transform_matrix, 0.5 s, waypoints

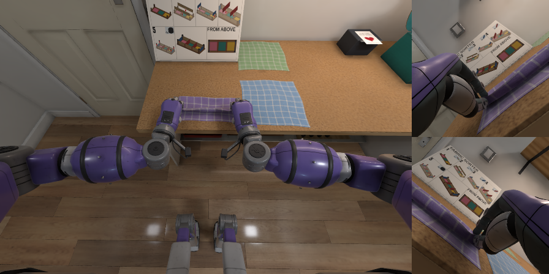R 508 -108 26, 72 -1 -70, 69 13 71, 0, tips 15 42 122, 21 56 125, 4 54 124, -12 52 122. L 513 101 25, 72 -1 -70, -69 15 -71, 0, tips 16 -42 122, 21 -56 125, 4 -54 124, -12 -52 122. Base. Head 0 62. Camera 170 0 443, 47 0 -88, 0 -100 0
right matrix: -0.081 0.690 0.719 0.508 0.992 0.127 -0.009 -0.108 -0.097 0.712 -0.695 0.026; gripper: 0.000; thumb: 0.015 0.042 0.122; index: 0.021 0.056 0.125; middle: 0.004 0.054 0.124; ring: -0.012 0.052 0.122
left matrix: -0.111 -0.689 0.716 0.513 -0.989 0.150 -0.009 0.101 -0.101 -0.709 -0.698 0.025; gripper: 0.000; thumb: 0.016 -0.042 0.122; index: 0.021 -0.056 0.125; middle: 0.004 -0.054 0.124; ring: -0.012 -0.052 0.122
base: 0.000 0.000 0.000
head: 0.000 1.083

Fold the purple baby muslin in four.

right matrix: -0.081 0.691 0.718 0.512 0.992 0.126 -0.009 -0.108 -0.097 0.712 -0.696 0.030; gripper: 0.022; thumb: 0.015 0.028 0.124; index: 0.021 0.066 0.125; middle: 0.004 0.065 0.125; ring: -0.012 0.066 0.121
left matrix: -0.111 -0.689 0.716 0.517 -0.989 0.149 -0.010 0.099 -0.100 -0.709 -0.698 0.029; gripper: 0.022; thumb: 0.015 -0.028 0.125; index: 0.021 -0.065 0.126; middle: 0.004 -0.065 0.125; ring: -0.012 -0.066 0.122
